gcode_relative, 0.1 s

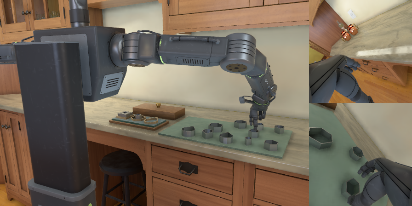R 452 -549 58, 0 0 -100, 98 21 0, 53, tips 13 7 104, 20 72 106, 6 72 105, -8 33 56, -18 33 50. L 268 540 201, 0 0 -100, -71 -70 0, 81, tips 13 10 103, 18 -89 104, 3 -90 105, -11 -90 102, -24 -88 86. Base. Camera -660 -617 403, 88 42 -22, 43 -90 -3

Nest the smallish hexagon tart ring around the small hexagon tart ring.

T1 G91 G1 X-0.2 Y-0.7 Z-5.2 A0.0 B0.0 C0.0 S52.6
